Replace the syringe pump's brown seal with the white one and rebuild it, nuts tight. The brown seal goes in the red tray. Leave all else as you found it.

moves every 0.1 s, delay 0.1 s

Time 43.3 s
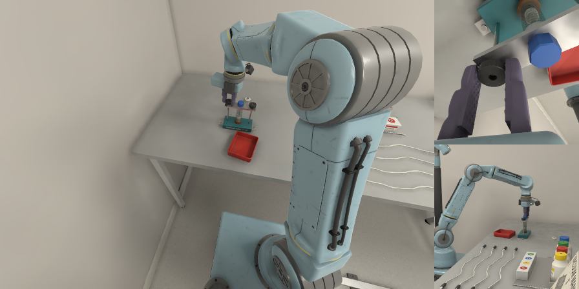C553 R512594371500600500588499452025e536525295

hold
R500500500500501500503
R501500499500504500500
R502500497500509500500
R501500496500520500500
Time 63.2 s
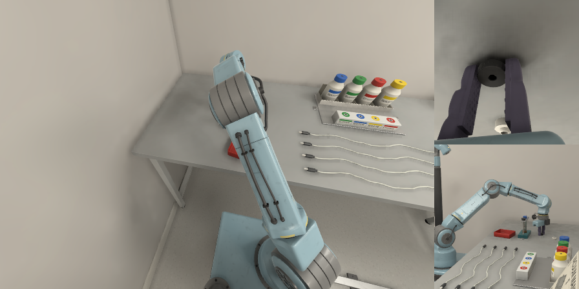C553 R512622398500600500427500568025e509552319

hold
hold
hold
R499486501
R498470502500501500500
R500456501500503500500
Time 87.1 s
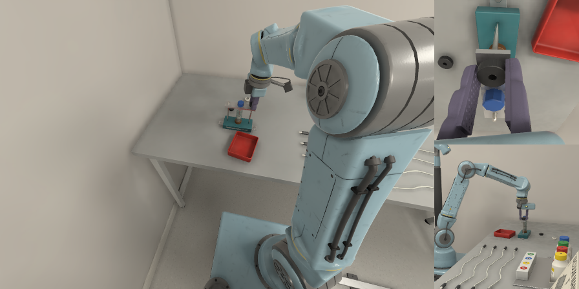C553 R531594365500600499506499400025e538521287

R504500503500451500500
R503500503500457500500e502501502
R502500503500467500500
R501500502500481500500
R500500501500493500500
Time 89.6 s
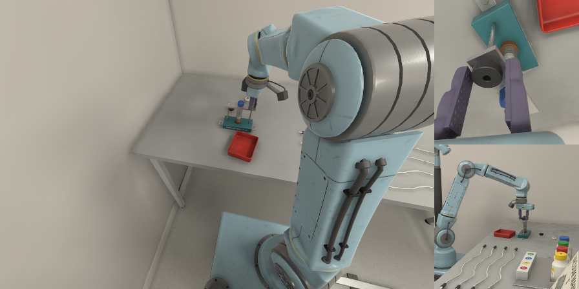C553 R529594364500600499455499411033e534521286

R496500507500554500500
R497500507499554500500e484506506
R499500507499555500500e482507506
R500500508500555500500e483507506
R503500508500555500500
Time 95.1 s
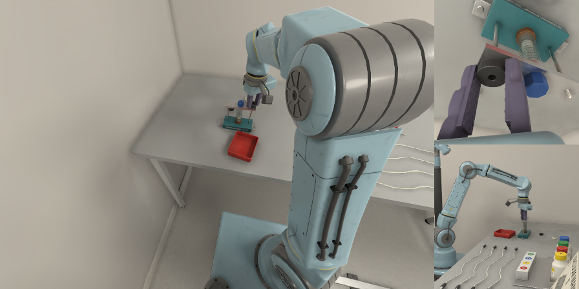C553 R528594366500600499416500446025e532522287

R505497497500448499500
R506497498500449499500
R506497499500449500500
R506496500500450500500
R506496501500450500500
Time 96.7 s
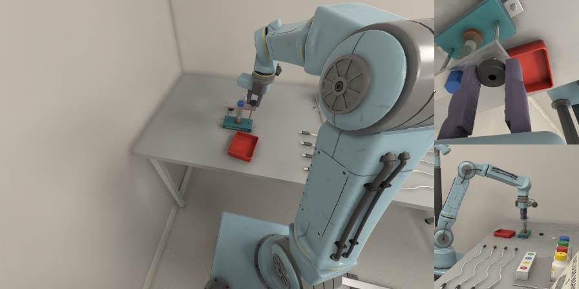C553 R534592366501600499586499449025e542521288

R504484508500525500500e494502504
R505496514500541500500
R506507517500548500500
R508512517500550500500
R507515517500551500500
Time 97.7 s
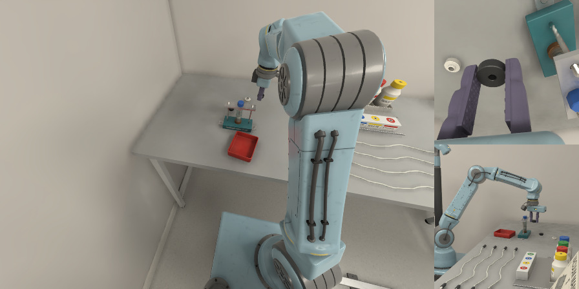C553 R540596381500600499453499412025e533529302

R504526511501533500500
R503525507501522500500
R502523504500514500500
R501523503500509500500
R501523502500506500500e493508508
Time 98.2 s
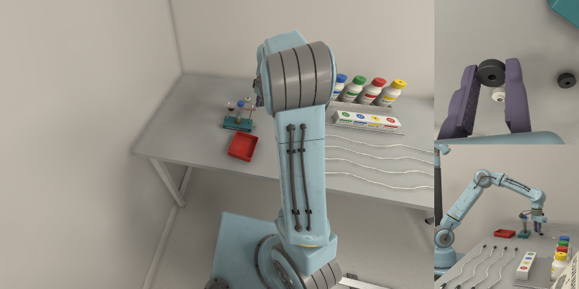C553 R542609386500600499413500450025e529535310

R501523501500503500500e493509508
R500522501500501500500
R500518500
R500510500
hold
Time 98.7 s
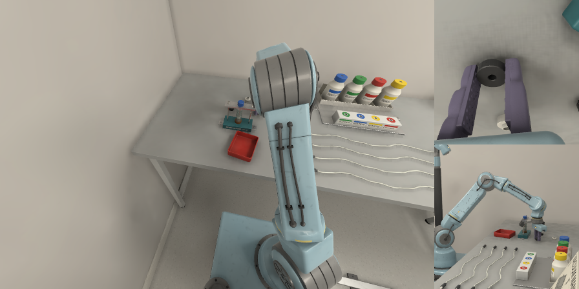C553 R542621387500600499411500455025e526539314

hold
R500501500500500500511
hold
hold
hold
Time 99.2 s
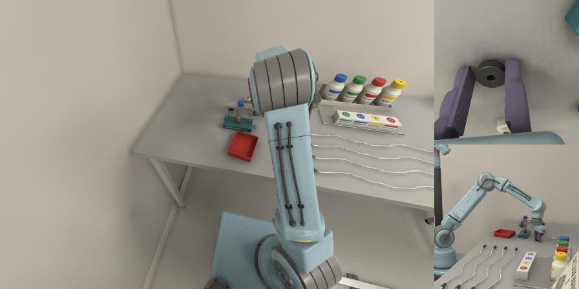C553 R542622387500600499411500455031e526539314

hold
hold
R498485499500501500500
R497469498500502500500
R495455497500509502500
R494452497500518504508
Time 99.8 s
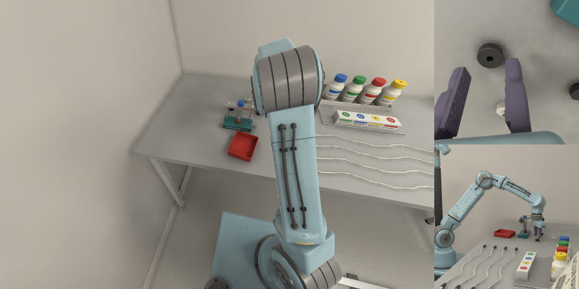C553 R541613387500600500409500458036e527537311

R491455495500530505500
R486464493499540507500e493493487
R483474493497545509500e490495489
R484481492496546510500e490496490
R485484492495547510500e490497490
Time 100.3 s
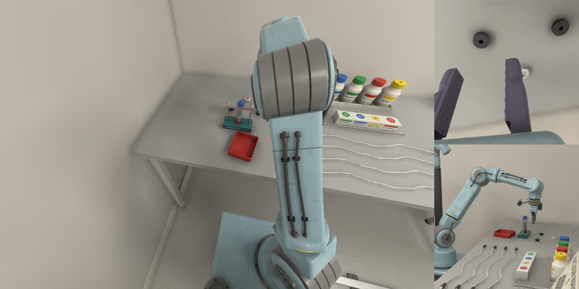C553 R535593383488599502404488524044e525532304

R485485492493546510500e490498490
R485485493492545510500e490499491
R484485493491545510500e489499491
R484485492489545511500e488500492
R485489492488544511500e487501493
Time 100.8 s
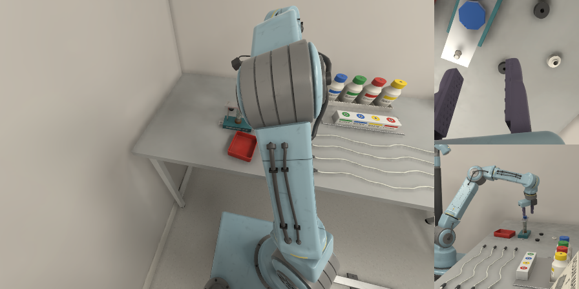C553 R526584379473596506460483590044e519531298

R486500493488540510500e484504495
R488513494489533509500e482506498
R493524496492521506500
R497529498496509503500
R499528500
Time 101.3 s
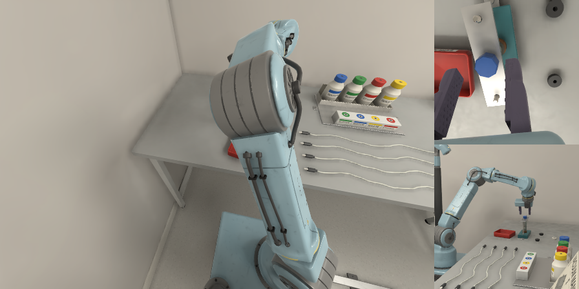C553 R520589376462592508519500598044e511533296

R500523500500500500500
R500513500
R500504500
hold
hold
R499500497500500500491
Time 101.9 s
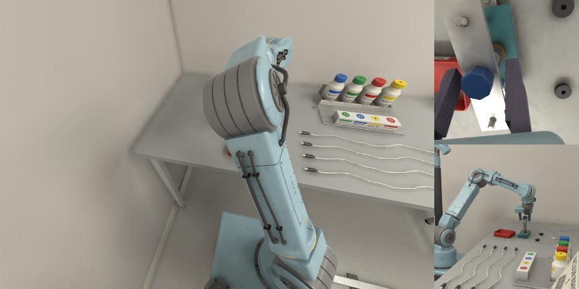C553 R520597376462592507520500598044e508536298

R499500494500500500460
R499500495500500500460
R499500498500500500466
hold
hold
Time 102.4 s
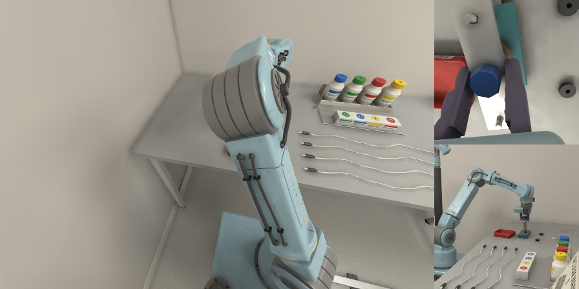C553 R520597374462592508520500598030e508535296

hold
hold
R500497500
R500493500
R500489499
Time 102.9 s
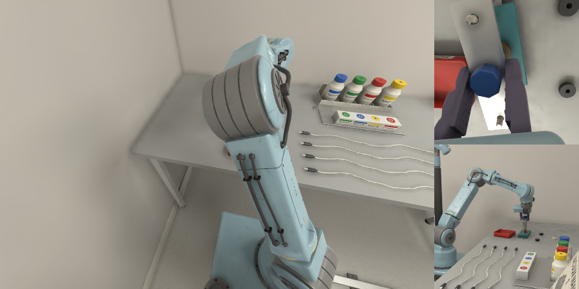C553 R520597374462592507520500598029e508535296

R500487499
R500485500
R500485500
R500491500
R500497500
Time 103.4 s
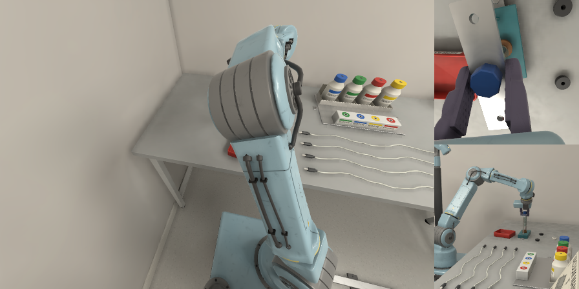C553 R520590374462592508520500598029e510533294

hold
hold
R497503485e495497488
R491508471
R477510467
R465513471499500500500
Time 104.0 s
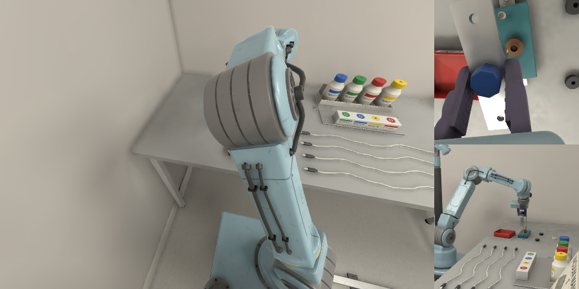C553 R518591368462592508520500598029e509531289

R454514477
R451514483
R456513488e473511483
R464511490
R473511492
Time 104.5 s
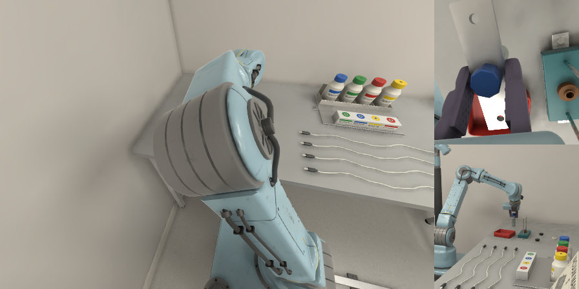C553 R495598356462592507520500598029e497532275

R481511495
R490512497
R496513499
R499509499
hold
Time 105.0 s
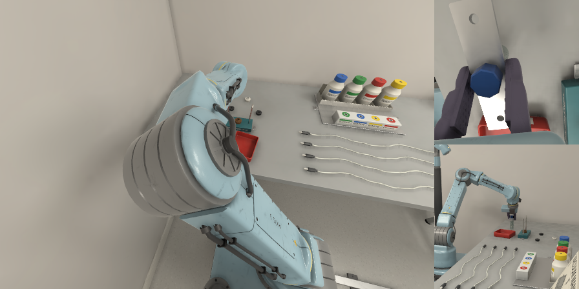C553 R486605353462592507520500598029e490536273

hold
R500501500500500499515
hold
hold
hold
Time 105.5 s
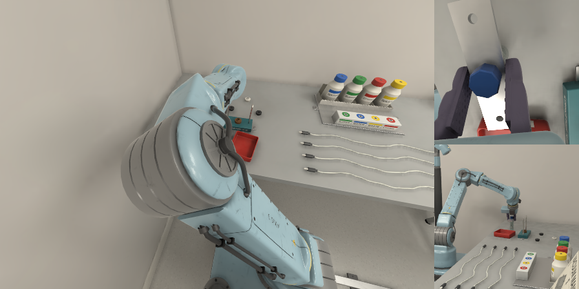C553 R486606353462592508520500598037e490537273

hold
hold
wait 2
R501484504
R503469507500502500500
R512465509499512498500
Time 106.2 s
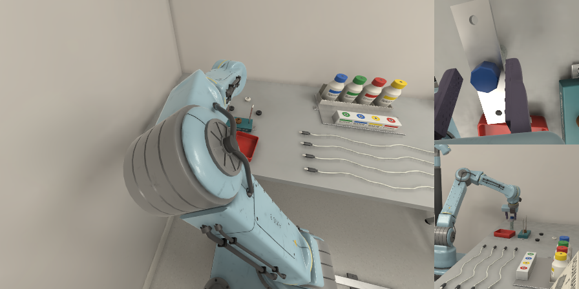C553 R486601354463592508520500598044e491536273

R519470509499523496496
R527479511500534495500e479515496
R533488513501540495500e469525501
R535494514503543496500
R536494514505543498500
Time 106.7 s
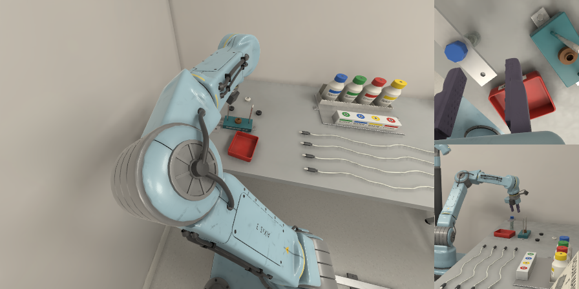C553 R500589360479595525569497572040e485540271

R536494514508543500500
R536495514510542502500
R534497513512539504500
R532502512512535506500
R524511509510527505500
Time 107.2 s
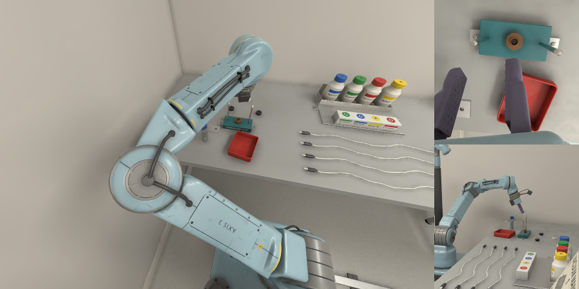C553 R519586368504588548600495502040e470560280

R515519506507516503500
R507524503504507501500
R502526500501502500500
R499528499
R499528500
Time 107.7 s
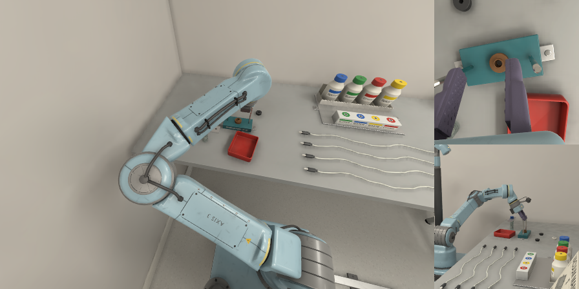C553 R524598370511584554598500480040e464575288

R500527500
R500527500
R500524500
R500520500
R500512500
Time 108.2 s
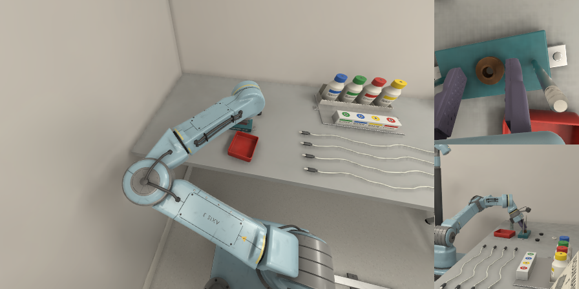C553 R525612370511584553598500480040e460584289

R500504500
hold
hold
R497501500500500500492
R495502501500500500460
hold
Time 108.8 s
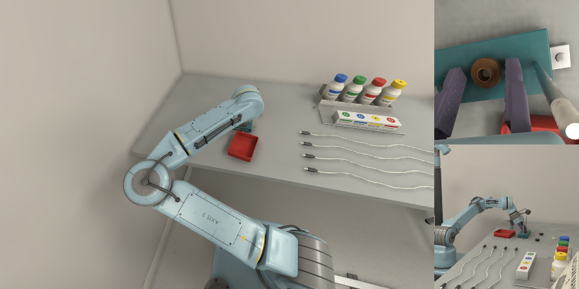C553 R524614370511584553598500480040e460587289

hold
R500500500
hold
hold
hold
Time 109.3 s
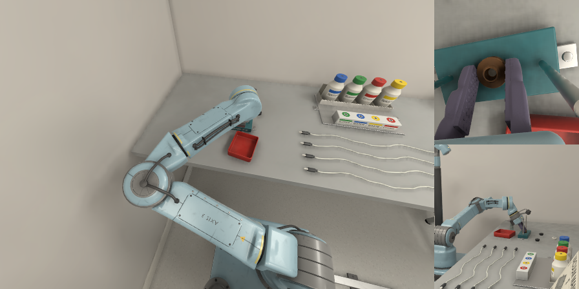C553 R523614370511584554598500480027e459588289

R500497500
R500493500
R500489500
R500488500
R500488500
R500488500
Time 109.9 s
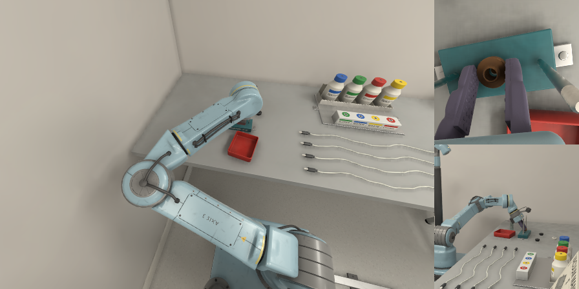C553 R523611370511584553598500480027e460585289

R500492500
hold
hold
hold
R500500494497493500500
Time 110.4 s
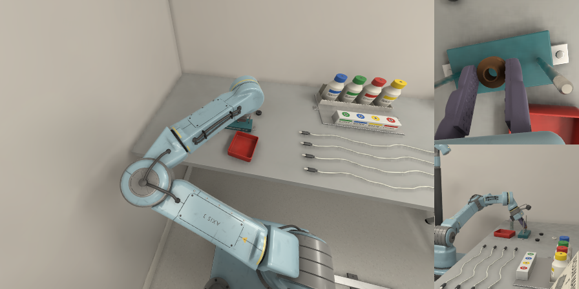C553 R523607370511584553598500480027e461583288

R500500487495484499500
R500499480494474499500e516456487
R500500476493467500500
R500499473494463501500
R500499472496461501500
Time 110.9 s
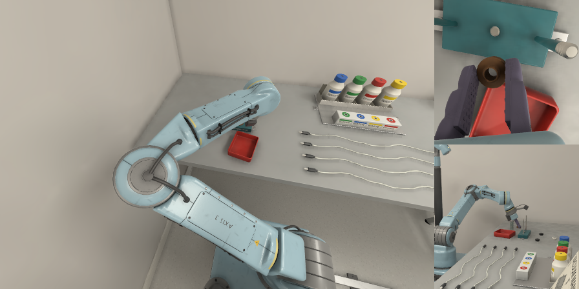C553 R523607361490589545597499523027e468565283

R500499471499461502500
R500498472501462504500
R500499474503465505500
R501501478505469505500
R500505484504478503500
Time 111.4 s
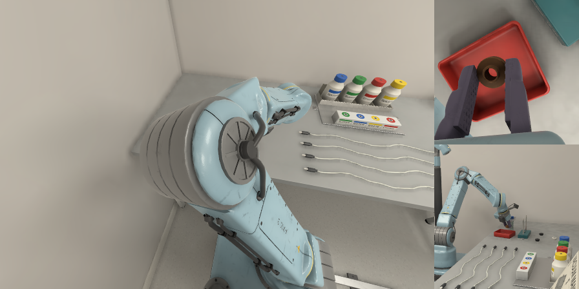C553 R523607346458586529560502580027e494533274

R500507491503487502500
R499505496
hold
R500500500500500500500
hold
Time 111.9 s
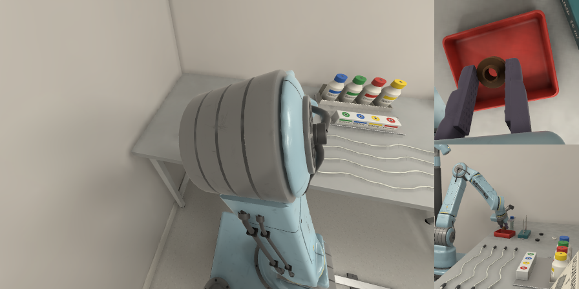C553 R523609343451584524545500589027e505527273

R500502500
R500511501
R501520503
R501522502
R500519500
R500511500
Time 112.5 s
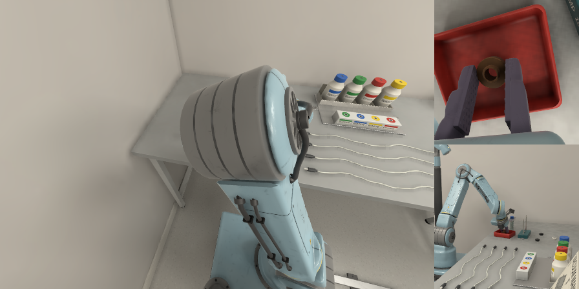C553 R523616343451584524545500589027e504529279

hold
hold
hold
R500500500500500500511
hold
hold
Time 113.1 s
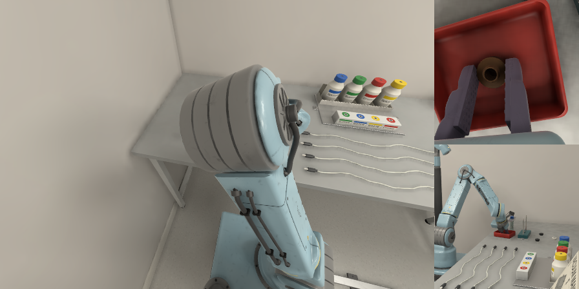C553 R523619343451584524545500589027e504530281

hold
hold
hold
R501486502
R501470504
R501458504
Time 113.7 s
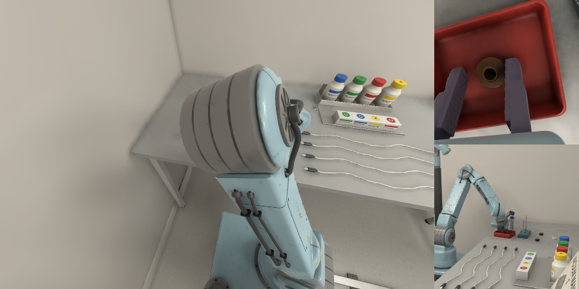C553 R524618343451584524545500589038e505529279

R501453506e510490477
R502450510e510492484
R503452517500500500506e511494494
R505463528e512497512
R507474539e511502528
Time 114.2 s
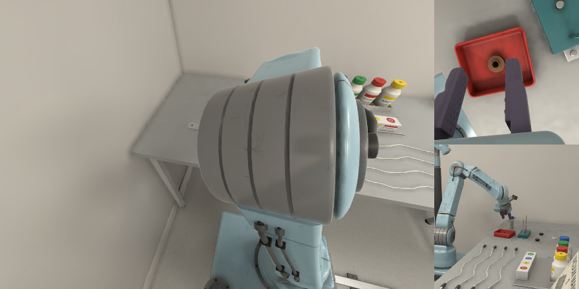C553 R525592349452584524545500589041e510524270

R507490543500500501500e503510540
R507503541e496517545
R508511543e497520548
R509512547e501522549
R509512549e504524549
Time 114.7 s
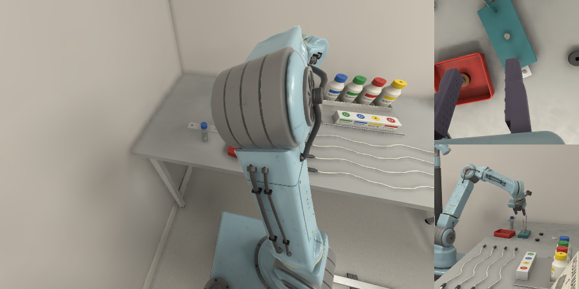C553 R528587368451584523545501589044e512530290

R509513550e507527548
R509513550e510529547
R509513550e512531545
R508515549
R508518548
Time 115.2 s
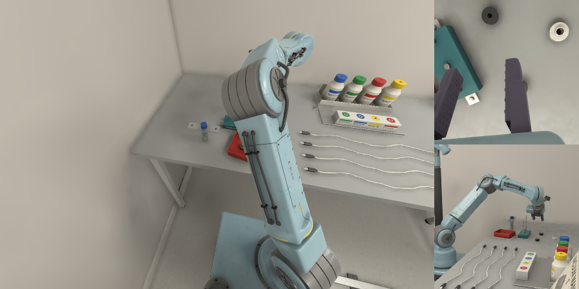C553 R533594398451584523545501589044e516545316

R507523541
R506530532
R503530521
R502526511
R500516503
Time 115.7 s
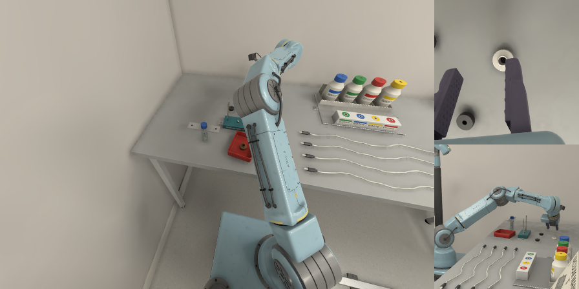C553 R537606416451584523545501590044e524561333

R500507500
R500502500
hold
hold
R499507501
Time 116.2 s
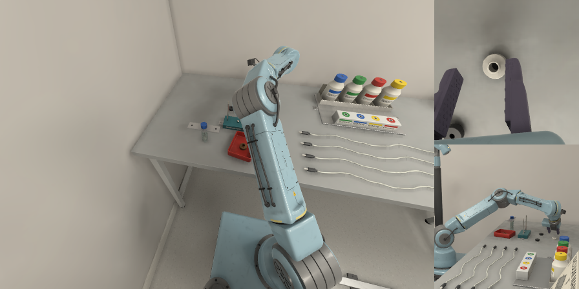C553 R537612418451584524545501589044e523563334

R499515501e495509504
R499517500
R499514499
R499510498
R498508498
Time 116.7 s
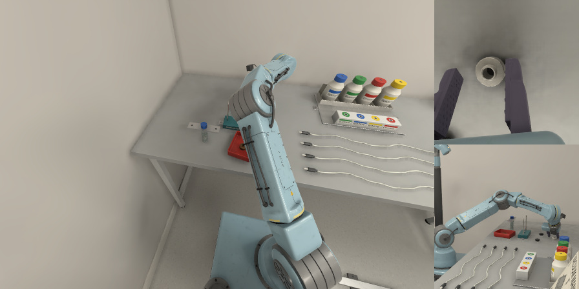C553 R536619418451584524545501589044e521566336

R499504498
hold
hold
R500500500500500499460
R500500500500500499460
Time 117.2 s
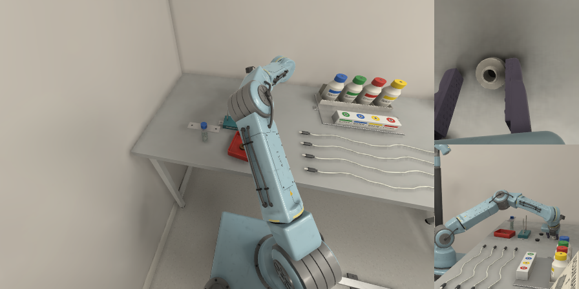C553 R536621417451584524545501589044e521566336

R500500500500500500460
R500500500500500500465
R500500500
hold
hold
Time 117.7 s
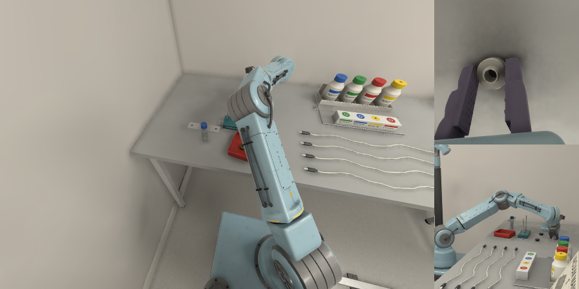C553 R536621417452584524545500589027e520566335

hold
R499491497499503500500
R498482492498507499500
R495477482497513497500
R492478474496520496500
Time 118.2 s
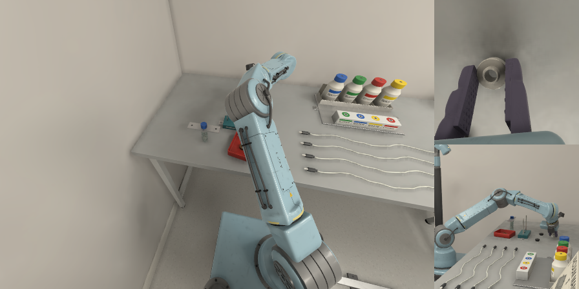C553 R535616415454585526551502586027e519564333

R490475467496526496500e454485464
R489474463496530496500e449491460
R488474461497532496500
R489474460499533497500
R489473460501533498500
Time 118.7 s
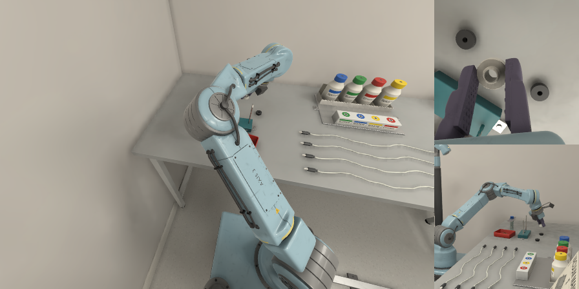C553 R530602396478589539588501548027e495557314

R489474461503532498500e454517461
R489479462504531499500e456526465
R489487465506529500500e460532470
R492506472505523501500e466537479
R494525480504516500500
